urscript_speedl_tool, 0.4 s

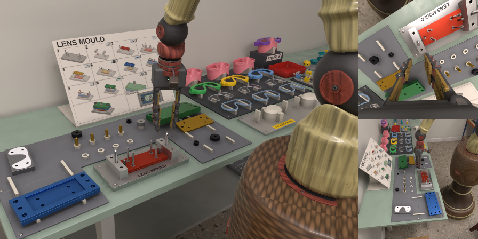R -23 484 922, -5 100 4, -98 -4 -22, 37. Base. Camera 573, 2 46 89, 100 -4 0

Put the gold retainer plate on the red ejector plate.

speedl(in_tool([-0.163, -0.166, 0.045, -0.14, -0.15, 1.42]), a=5)
rq_move(123)
set_base([0.000, 0.000, 0.000])
